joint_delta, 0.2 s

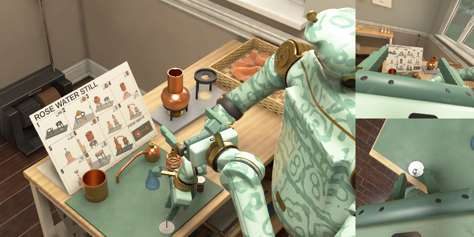R joints 27 31 -53 109 54 -107 97, 415 -166 94, 33 -5 -94, -15 -99 0, 38. L joints 55 27 -40 130 -131 56 -3, 396 -42 544, 31 -95 -7, -95 -31 2, 110. Torso joints 447. Base. Camera 627 830 1319, -18 -74 -65, -97 23 0

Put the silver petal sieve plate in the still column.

R497496493471470541478500 B500500500
